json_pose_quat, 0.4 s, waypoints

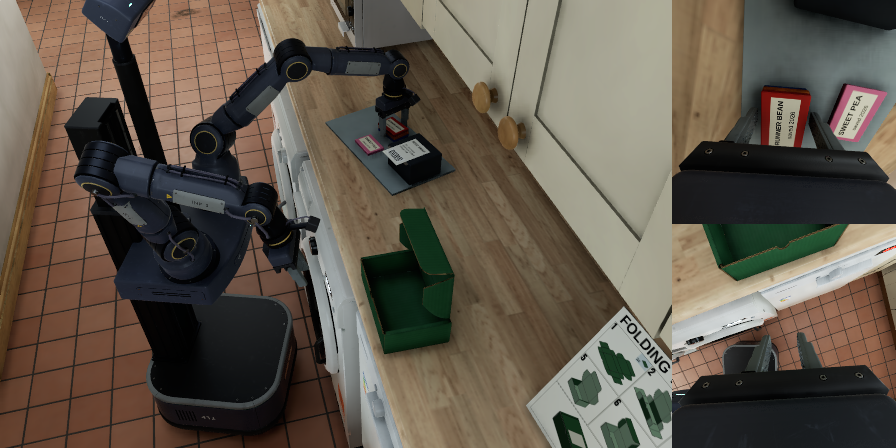R 417 -321 132, 31 3 -95, 9 -100 0, 36. L 583 397 30, 0 0 -100, -76 -65 0, 72. Base. Camera 653 -1209 1164, -12 71 -69, 99 13 -5
{"right": {"position": [0.417, -0.321, 0.132], "rotation": [0.007, -0.987, -0.042, -0.158], "gripper": 0.036}, "left": {"position": [0.583, 0.397, 0.030], "rotation": [0.001, 0.909, -0.417, 0.002], "gripper": 0.072}, "base": [0.000, 0.000, 0.000]}

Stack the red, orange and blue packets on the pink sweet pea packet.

{"left": {"position": [0.583, 0.397, 0.021]}}
